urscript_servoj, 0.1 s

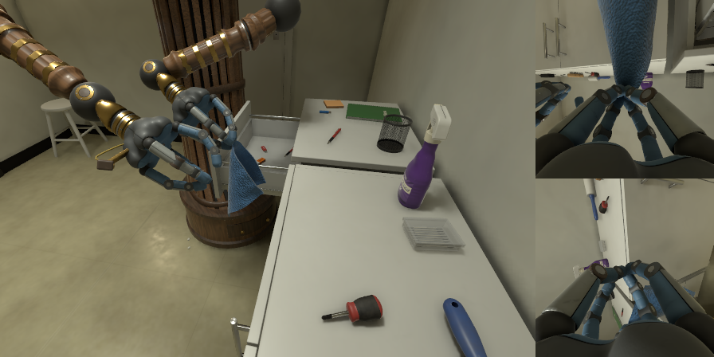R joints 78 82 -123 103 14 2 -78, 735 -372 899, 73 50 -47, -68 39 -62, 0, tips 0 -6 176, 14 1 180, -1 10 178, -42 0 179. L joints -23 71 -105 78 25 -112 82, 618 -251 900, 81 34 -47, -58 52 -63, 1, tips 0 8 180, 9 -1 182, -1 -12 180, -12 -6 178. Torso joints 353. Camera 1188 -504 1223, -67 45 -59, 56 83 -1
servoj([1.3605, 1.4380, -2.1414, 1.8058, 0.2504, 0.0406, -1.3553]) # right
rq_move(255) # right
set_thumb([0.000, -0.006, 0.176]) # right
set_index([0.014, 0.001, 0.180]) # right
set_middle([-0.001, 0.010, 0.178]) # right
set_ring([-0.042, 0.000, 0.179]) # right
servoj([-0.3957, 1.2408, -1.8339, 1.3612, 0.4437, -1.9540, 1.4313]) # left
rq_move(254) # left
set_thumb([0.000, 0.008, 0.180]) # left
set_index([0.009, -0.001, 0.182]) # left
set_middle([-0.001, -0.012, 0.180]) # left
set_ring([-0.012, -0.006, 0.178]) # left
set_torso([0.353])

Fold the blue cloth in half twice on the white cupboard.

set_index([0.005, 0.000, 0.175]) # right
set_middle([0.000, 0.005, 0.176]) # right
rq_move(255) # left
set_thumb([0.000, -0.027, 0.154]) # left
set_index([-0.040, 0.000, 0.139]) # left
set_middle([0.000, 0.034, 0.140]) # left
set_ring([0.029, 0.000, 0.144]) # left
